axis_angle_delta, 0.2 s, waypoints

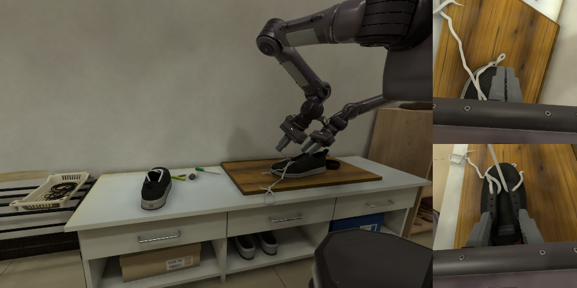R 489 28 532, -2 77 -64, 100 2 0, 40. L 448 210 567, 38 37 -85, 87 17 46, 1. Base. Camera -331 704 808, 94 -25 -25, -25 -97 2

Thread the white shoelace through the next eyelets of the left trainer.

right position: 0.0 -0.1 -0.3; rotation: -0.87 -0.32 0.38 0.6; gripper: 4.0
left position: -0.3 4.1 2.5; rotation: 0.51 -0.43 -0.75 17.9; gripper: 0.0
base: 0.0 0.0 0.0
